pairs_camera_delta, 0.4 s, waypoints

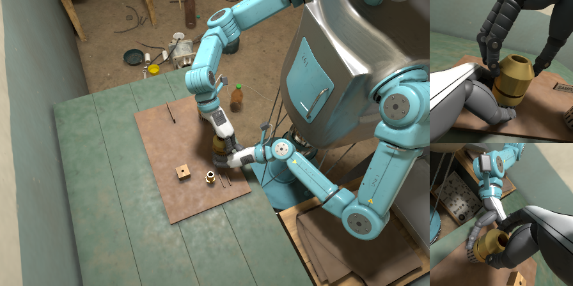R 23 -10 877, -4 48 88, 55 74 -38, 51, tips 15 13 124, 24 79 126, 7 79 126. L 22 27 941, -57 -24 78, 73 -59 35, 42, tips 15 -18 124, 22 -75 125, 4 -76 126. Base. Camera 1664, 3 -48 -88

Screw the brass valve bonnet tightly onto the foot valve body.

R: position x=+0 y=+0 z=+0 rotation rx=-2.0 ry=+25.9 rz=+47.1 grip=-14 thumb thumb_x=+1 thumb_y=+19 thumb_z=-3 index index_x=-1 index_y=-10 index_z=-1 middle middle_x=-1 middle_y=-9 middle_z=-2 | L: position x=+1 y=-1 z=+0 rotation rx=+0.9 ry=-13.8 rz=-25.4 grip=-14 thumb thumb_x=+4 thumb_y=-38 thumb_z=-13 index index_x=-2 index_y=+26 index_z=-8 middle middle_x=+0 middle_y=+16 middle_z=-5 | base forward=+0 left=+0 turn_left=+0.0
